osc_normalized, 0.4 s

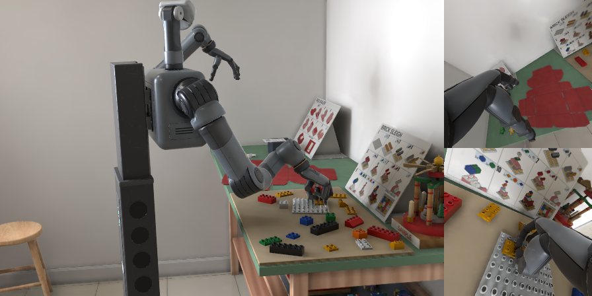R 551 -66 21, 2 1 -100, 83 -56 1, 0, tips 17 36 104, 25 54 105, 6 44 65, -13 41 58. L 359 486 448, 0 0 -100, -100 0 0, 96, tips 17 13 122, 29 -106 123, 6 -107 125, -18 -107 121. Base. Camera -284 -1769 629, 26 94 -21, 96 -27 -3

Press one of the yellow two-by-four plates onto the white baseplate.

[-0.002, 0.001, 0.174, 0.000, 0.000, 0.000, 0.80, -0.001, -0.040, 0.007, 0.005, 0.058, 0.009, 0.000, 0.002, 0.056, 0.000, -0.008, 0.044, 0.000, 0.000, 0.000, 0.000, 0.000, 0.000, -1.00, 0.000, 0.000, 0.000, 0.000, 0.000, 0.000, 0.000, 0.000, 0.000, 0.000, 0.000, 0.000, 0.000, 0.000, 0.001]
